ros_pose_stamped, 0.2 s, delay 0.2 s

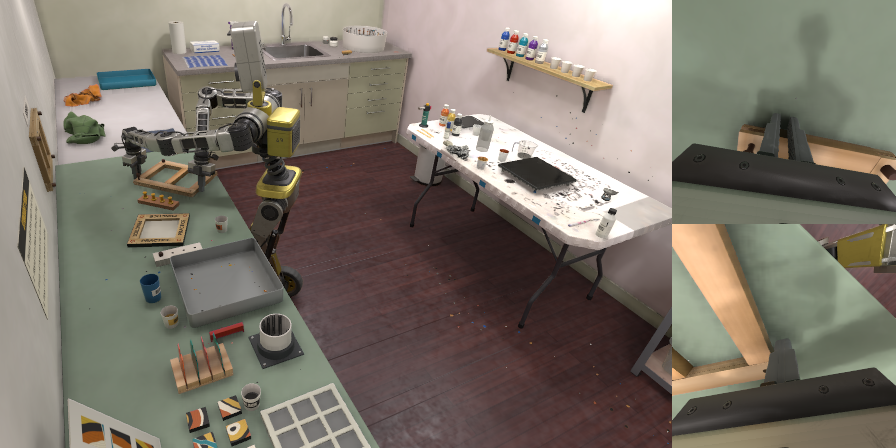R 273 155 22, 2 20 -98, -99 12 0, 0. L 604 117 15, 5 -1 -100, -11 -99 0, 12. Base. Camera -582 1846 1097, 11 -82 -56, -98 -18 6
right_pose: {position: {x: 0.2725, y: 0.1554, z: 0.0216}, orientation: {x: -0.661, y: 0.744, z: 0.069, w: 0.077}}
right_gripper: {position: 0.0000}
left_pose: {position: {x: 0.6044, y: 0.1172, z: 0.0153}, orientation: {x: 0.998, y: -0.058, z: 0.025, w: 0.001}}
left_gripper: {position: 0.0121}
base: {forward: 0.0000, left: 0.0000, turn_left: 0.000}

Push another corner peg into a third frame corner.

right_pose: {position: {x: 0.2740, y: 0.1544, z: 0.0160}, orientation: {x: -0.661, y: 0.744, z: 0.069, w: 0.078}}
left_pose: {position: {x: 0.6043, y: 0.1173, z: 0.0154}, orientation: {x: 0.998, y: -0.058, z: 0.026, w: 0.000}}
